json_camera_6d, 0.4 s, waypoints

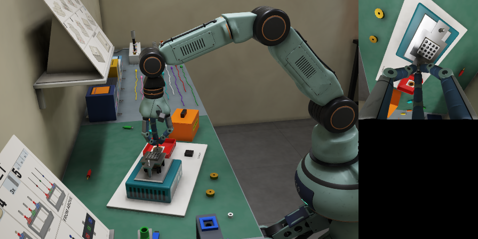R -71 64 1095, 3 91 42, -97 -7 22, 9, tips 0 -12 146, 11 6 146, -11 6 146. Base. Camera 1469, -4 -91 -42
{"arm": {"position": [-0.071, 0.064, 1.095], "rotation": [-0.227, 0.414, -0.881, -0.973, -0.065, 0.220], "gripper": 0.009, "thumb": [0.000, -0.012, 0.146], "index": [0.011, 0.006, 0.146], "middle": [-0.011, 0.006, 0.146]}, "base": [0.000, 0.000, 0.000]}

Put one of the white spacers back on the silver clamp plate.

{"arm": {"position": [-0.070, 0.069, 1.097], "rotation": [-0.227, 0.414, -0.881, -0.973, -0.065, 0.221], "gripper": 0.000, "thumb": [0.000, -0.005, 0.142], "index": [0.001, 0.001, 0.140], "middle": [-0.002, 0.002, 0.141]}, "base": [0.000, 0.000, 0.000]}
